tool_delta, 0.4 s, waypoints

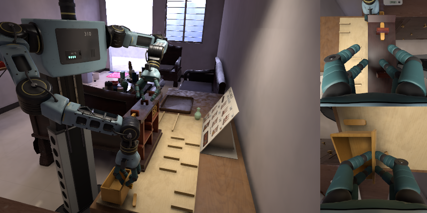R -109 544 574, -8 100 2, 97 9 -22, 0, tips 19 -7 130, 19 8 131, -19 8 130, -19 -8 130. L -49 301 822, -15 82 -55, -97 0 26, 55, tips 19 36 131, 19 -35 131, -19 -20 131, -19 20 132. Base. Camera 628, 1 39 92, 100 -3 0

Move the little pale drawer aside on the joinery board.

R490501466500502520501t500526483i500461469m500463470r500537469 L500500500501500500499t500500500i500500500m500501500r500500500 B500500500
